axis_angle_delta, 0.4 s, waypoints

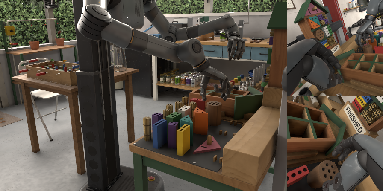R 549 -184 113, 1 1 -100, 86 52 1, 61, tips 17 8 123, 27 86 125, 6 86 125, -13 40 66. L 570 203 211, -7 -53 -85, -52 74 -42, 10, tips 17 -34 123, 25 -60 124, 6 -60 125, -14 -60 121. Base. Camera 702 -1224 441, -38 88 -29, 92 39 -3

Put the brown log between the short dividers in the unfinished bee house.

right position: 0.1 -0.1 -3.0; thumb: 0.0 0.0 0.0; index: 0.1 0.0 0.0; middle: 0.0 0.0 0.0; ring: 0.0 0.0 0.0
left position: 0.1 0.1 -0.1; gripper: 1.0; thumb: 0.0 0.0 0.0; index: 0.0 0.0 0.1; middle: 0.0 -0.1 0.0; ring: 0.0 0.0 0.0
base: 0.0 0.0 0.0
